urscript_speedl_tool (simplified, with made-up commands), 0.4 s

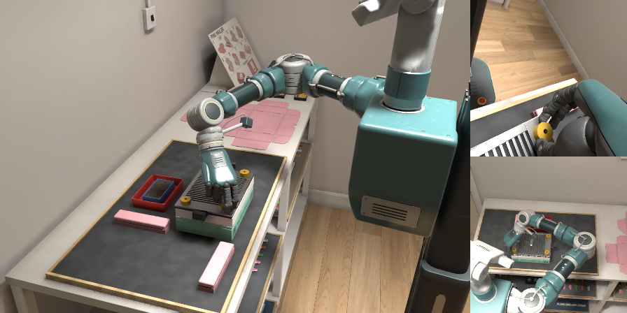R -13 629 916, 1 100 2, 35 1 -94, 18, tips 14 30 124, 23 62 125, 6 63 124, -10 43 55, -22 42 51. Base. Camera 743, 1 48 88, 100 -2 0

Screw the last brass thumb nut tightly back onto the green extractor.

speedl(in_tool([-0.002, 0.000, -0.002, -0.01, 0.00, 1.70]), a=5)
rq_move(247)
set_thumb([0.000, 0.000, 0.000])
set_index([0.000, 0.000, 0.000])
set_middle([0.000, 0.000, 0.000])
set_ring([0.000, 0.000, 0.000])
set_little([0.000, 0.000, 0.000])
set_base([0.000, 0.000, -0.002])
